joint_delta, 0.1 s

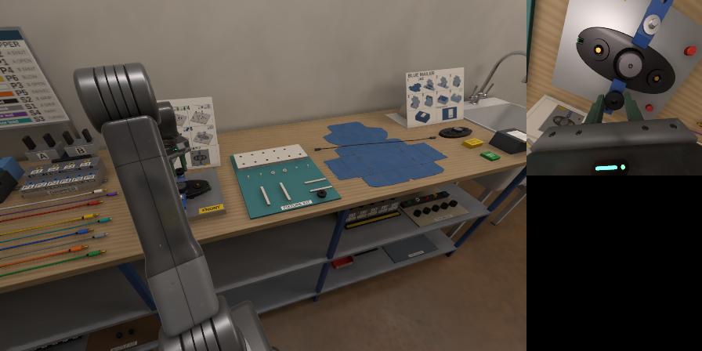R joints -1 46 64 0 70 161, 659 -58 93, 0 0 -100, -34 94 0, 35. Torso joints 454. Camera -91 -38 627, 69 -35 -63, -45 -89 0

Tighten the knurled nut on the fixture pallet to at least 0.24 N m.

R501500501500500563515
